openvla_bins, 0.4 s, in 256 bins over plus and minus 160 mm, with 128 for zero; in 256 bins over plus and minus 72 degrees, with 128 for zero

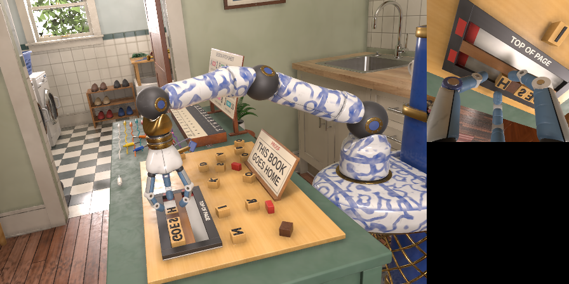R -105 146 860, 12 93 34, 22 31 -92, 43, tips 0 -29 146, 26 15 147, -26 14 147. Base. Camera 480, -11 -93 -35

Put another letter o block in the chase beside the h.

156 95 176 128 117 125 81 128 127 128 128 128 128 127 129 128 128 128 128
